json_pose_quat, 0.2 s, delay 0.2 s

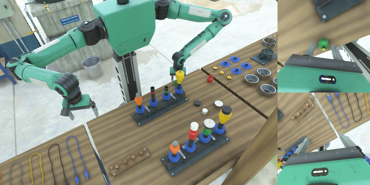R 490 -462 321, 0 1 -100, -41 -91 -1, 108. L 310 226 36, -1 -1 -100, -59 -80 1, 56. Base. Camera 1093 -414 983, -64 26 -72, 48 87 -11
{"right": {"position": [0.490, -0.462, 0.321], "rotation": [0.004, -0.977, 0.212, -0.001], "gripper": 0.108}, "left": {"position": [0.310, 0.226, 0.036], "rotation": [0.005, 0.950, -0.312, -0.001], "gripper": 0.056}, "base": [0.000, 0.000, 0.000]}

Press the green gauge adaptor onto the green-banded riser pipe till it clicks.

{"right": {"position": [0.490, -0.462, 0.322], "rotation": [0.004, -0.977, 0.212, -0.002]}, "left": {"position": [0.309, 0.226, 0.018], "rotation": [0.006, 0.950, -0.313, 0.000]}}
